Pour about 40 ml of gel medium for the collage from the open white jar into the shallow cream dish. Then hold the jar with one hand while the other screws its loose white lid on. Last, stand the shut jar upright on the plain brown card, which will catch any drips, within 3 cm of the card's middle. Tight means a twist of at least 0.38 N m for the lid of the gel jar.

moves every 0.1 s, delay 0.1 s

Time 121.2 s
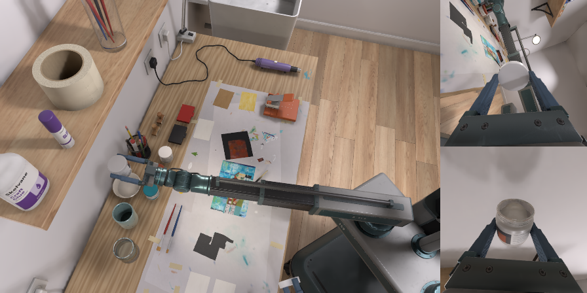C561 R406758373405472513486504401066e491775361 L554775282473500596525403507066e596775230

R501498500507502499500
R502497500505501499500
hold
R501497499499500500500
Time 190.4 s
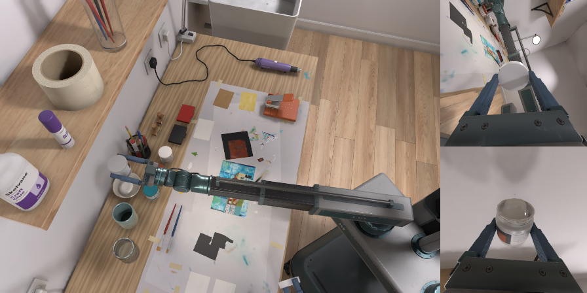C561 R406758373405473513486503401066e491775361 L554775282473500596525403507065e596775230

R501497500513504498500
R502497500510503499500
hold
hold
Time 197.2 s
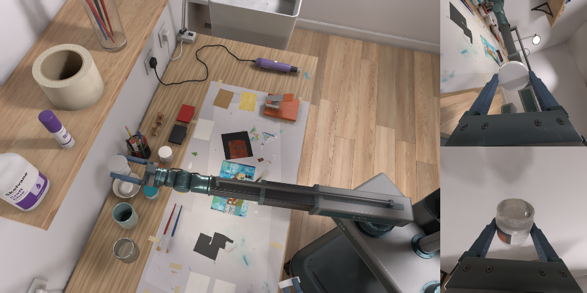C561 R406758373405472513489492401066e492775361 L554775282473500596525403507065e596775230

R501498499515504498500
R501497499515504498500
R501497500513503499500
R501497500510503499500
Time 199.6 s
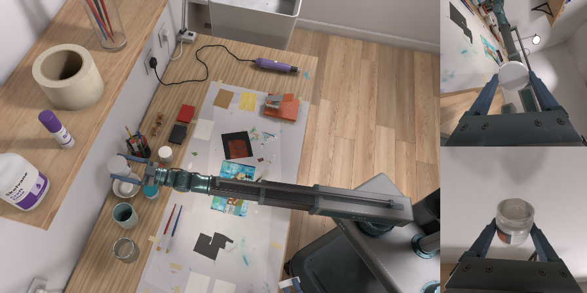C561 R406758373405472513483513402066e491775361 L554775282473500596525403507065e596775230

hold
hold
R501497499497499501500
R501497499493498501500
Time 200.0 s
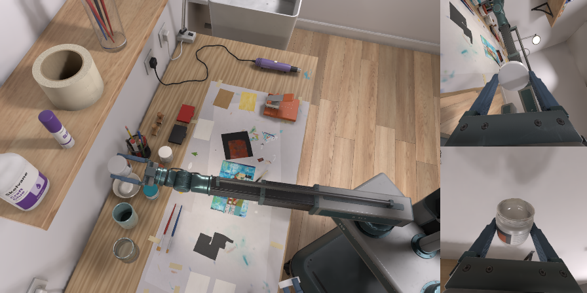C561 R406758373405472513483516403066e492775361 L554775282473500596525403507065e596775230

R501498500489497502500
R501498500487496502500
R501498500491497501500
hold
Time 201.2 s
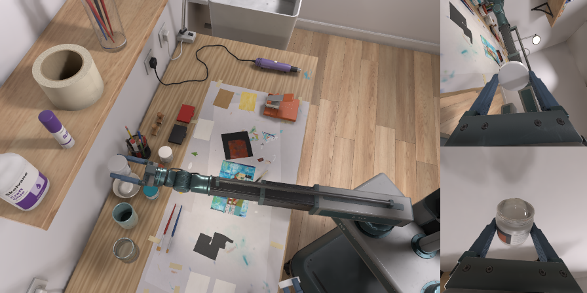C561 R406758373405472512491488401066e491775361 L554775282473500596525403507065e596775230

hold
hold
R501498499503501500500
R501498499507502499500
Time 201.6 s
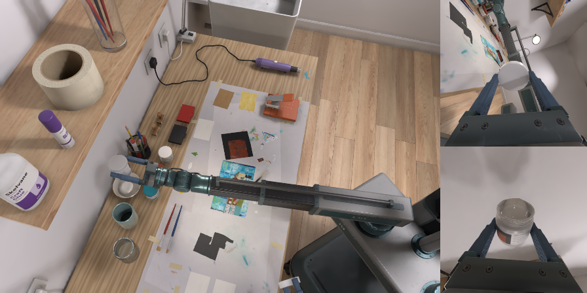C561 R406758373405472513491485402066e491775361 L554775282473500596525403507065e596775230

R501498499512503498500
R501497500514504498500
R501497500515504498500
R501497500514504498500
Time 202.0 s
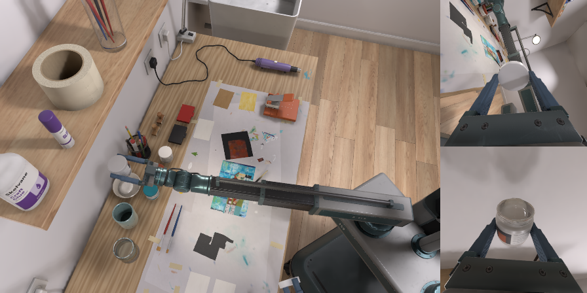C561 R406758373405472513486503401066e491775361 L554775282473500596525403507065e596775230

R502497500512504498500
R502497500510503499500
hold
hold
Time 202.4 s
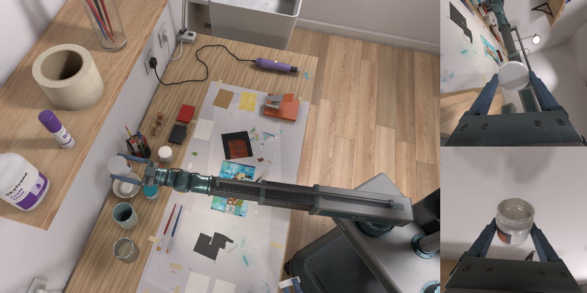C561 R406758373405472513482517403066e492775361 L554775282473500596525403507065e596775230

R501498500497499500500
R501498499493498501500
R501497499489497502500
R501497499486496502500
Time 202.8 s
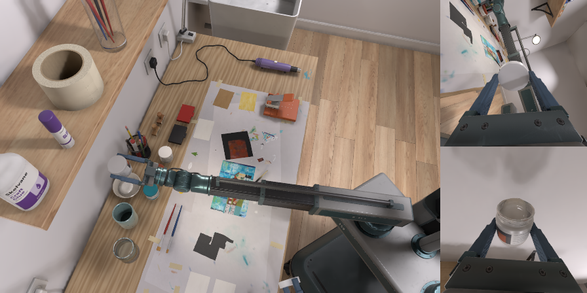C561 R406758373405472513484508402066e491775361 L554775282473500596525403507065e596775230

R501497500485496502500
R502497500486496502500
R502497500488496502500
R501497500490497501500
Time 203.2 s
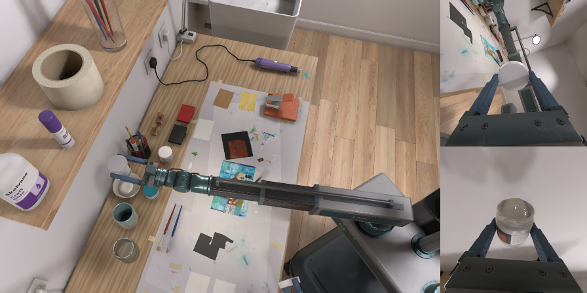C561 R406758373405472513490488401066e492775361 L554775282473500596525403507065e596775230

R501498500494498501500
R501498499498500500500
R502497500504501500500
R501497499508502499500
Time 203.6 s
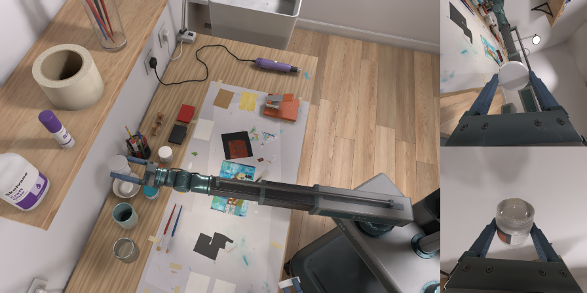C561 R406758373405472513491485402066e491775361 L554775282473500596525403507065e596775230

R501497500511503499500
R501498500514504498500
R502498500515504498500
R502497500514504498500
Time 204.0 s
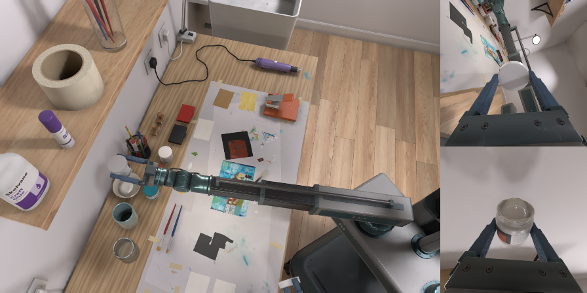C561 R406759373405473512486503401066e492775362 L554775282473500596525403507065e596775230

R501497500512504499500
R501497500510503499500
R501498499506502499500
hold
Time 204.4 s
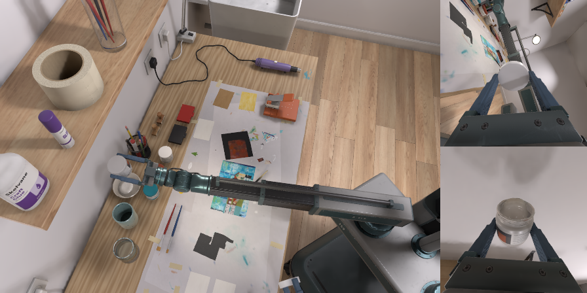C561 R406758373405472513482518403066e491775361 L554775282473500596525403507065e596775230

R501497499496499501500
R501497500492497501500
R501497500489496502500
R502497500487496502500
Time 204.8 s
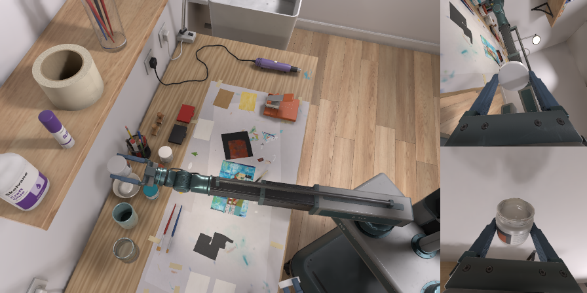C561 R406758373405472512485508401066e491775362 L554775282473500596525403507065e596775230

R502497500485496502500
R501498500485496502500
R501498499487497502500
R501497499490497501500
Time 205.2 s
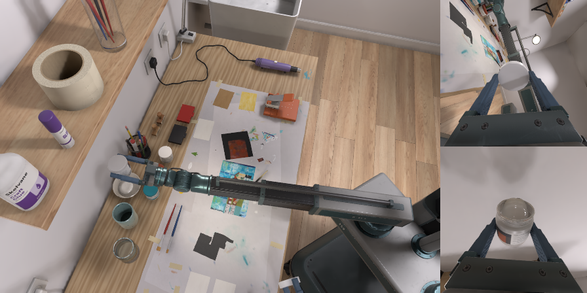C561 R406759373405473513490488401066e491775361 L554775282473500596525403507065e596775230

hold
hold
R502497500504501500500
R502497500508502499500
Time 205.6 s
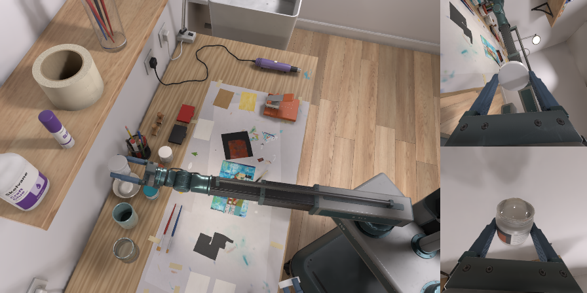C561 R406758373405472512492485402066e491775361 L554775282473500596525403507065e596775230

R501498500511504499500
R501498500513504498500
R501498499515504498500
R501497500515504498500
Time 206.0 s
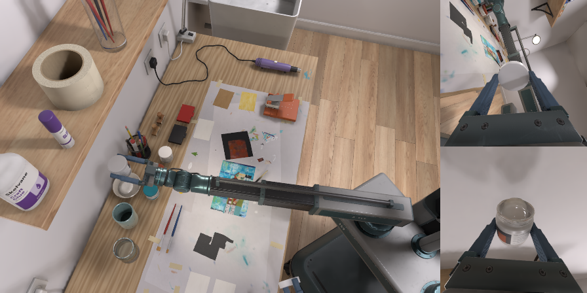C561 R406759373405473512486503401066e492775361 L554775282473500596525403507065e596775230

R501497500513504499500
R501497500510503499500
hold
hold
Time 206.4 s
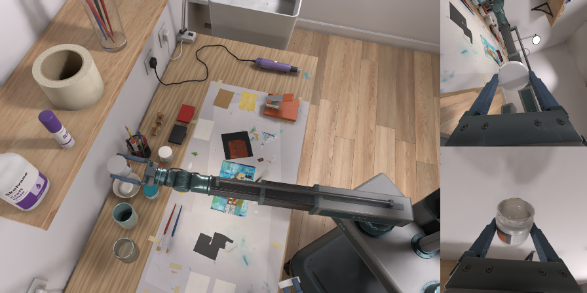C561 R406758373405472513482518403066e491775361 L554775282473500596525403507065e596775230

R502498499497499500500
R502498499492498501500
R502497500489497502500
R501497500487496502500
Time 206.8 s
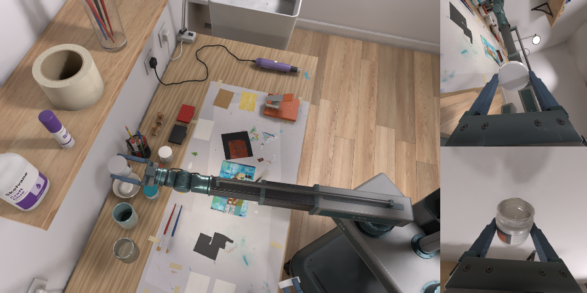C561 R406758373405473513484508402066e492775361 L554775282473500596525403507065e596775230

hold
R501497500497499501500
hold
hold
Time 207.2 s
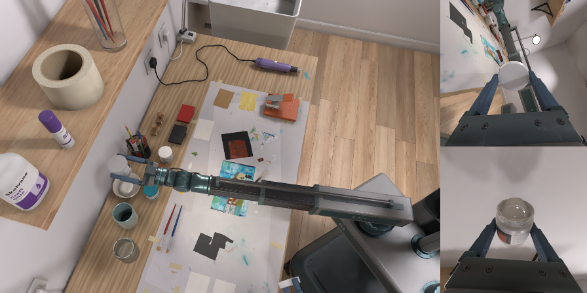C561 R406758373405472512487501401066e491775362 L554775282473500596525403507065e596775230

R501498499500500500500
hold
hold
R502497500494498501500
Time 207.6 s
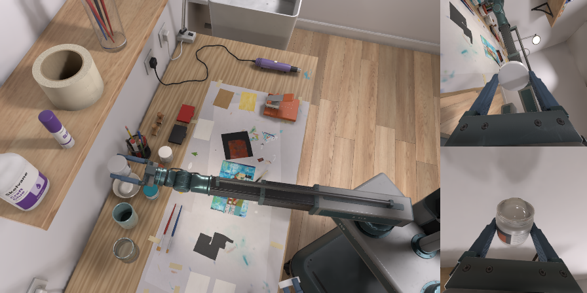C561 R406758373405472512487500401066e491775361 L554775282473500596525403507065e596775230

R502497500488497502500
R501497500487497502500
R501498499490497501500
hold
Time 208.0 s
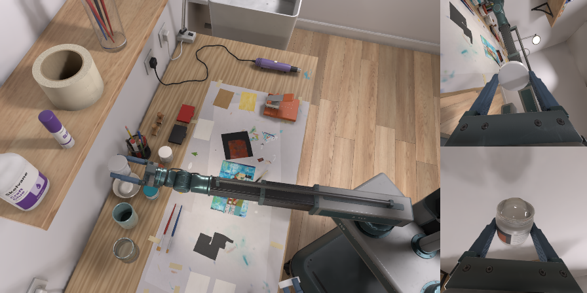C561 R406758373405472513491484402066e491775361 L554775282473500596525403507065e596775230

hold
R501497500504501500500
R501497500508502499500
R501497500511503499500
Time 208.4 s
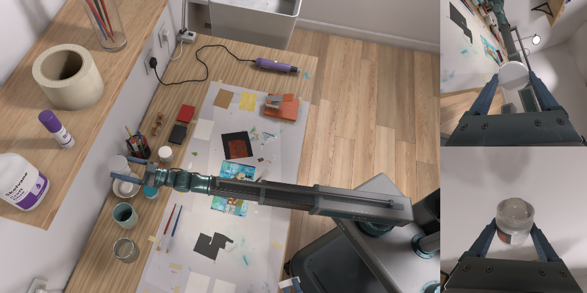C561 R406758373405472512491488401066e491775362 L554775282473500596525403507065e596775230

R501497500513504498500
R502497500514505498500
R502498499515504498500
R501497499513503498500
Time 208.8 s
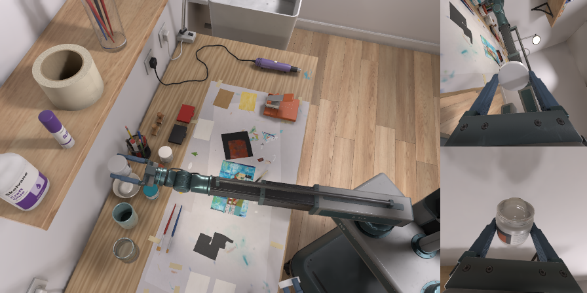C561 R406758373405473513485508402066e492775361 L554775282473500596525403507065e596775230

R501497500510503499500
hold
hold
R501498500497499500500
